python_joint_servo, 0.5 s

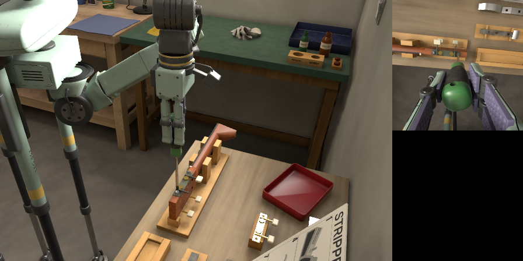R joints -10 119 61 86 61 115 -78, 564 -298 279, 1 -4 -100, -22 -97 3, 33. Torso joints 618. Base. Camera 626 -892 689, -3 82 -57, 100 5 3
arm.servo_j([-0.176, 2.070, 1.064, 1.496, 1.056, 2.012, -1.355])
arm.gripper.move(0.033)
torso.move(0.618)
base.move(0.000, 0.000, 0.000)

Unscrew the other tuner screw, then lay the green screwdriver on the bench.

arm.servo_j([-0.168, 2.060, 1.057, 1.495, 1.069, 2.017, -0.197])
arm.gripper.move(0.023)
